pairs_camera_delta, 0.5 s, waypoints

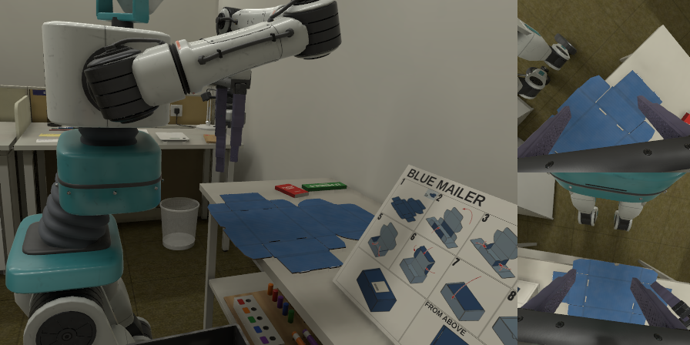R -76 -88 956, -8 96 26, -40 -27 87, 105. L -97 -30 1219, -8 96 26, 24 -24 94, 128. Base. Camera 447, 8 -96 -27

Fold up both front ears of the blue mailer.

R: position x=+39 y=+107 z=-15 rotation rx=+0.0 ry=+0.5 rz=+0.1 grip=-90 | L: position x=-20 y=+49 z=+31 rotation rx=+1.6 ry=-19.3 rz=-5.2 grip=-80
